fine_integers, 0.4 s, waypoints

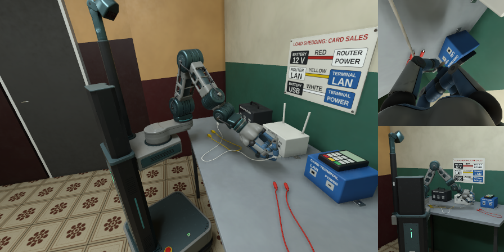R 314 -539 106, 28 -77 -57, 20 -54 82, 0, tips 0 -18 158, -23 0 97, 0 1 150, 15 0 128. Base. Camera -264 -824 497, 51 77 -39, 81 -58 -10
31415,-53880,10565,21518,3827,2002,0,0,-1778,15821,-2269,0,9686,0,100,14956,1502,0,12838,0,0,0

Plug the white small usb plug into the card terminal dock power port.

26059,-69374,8117,19890,2613,1413,0,0,7,14818,-2337,0,9867,0,-1142,14148,1839,0,12509,10,0,-5
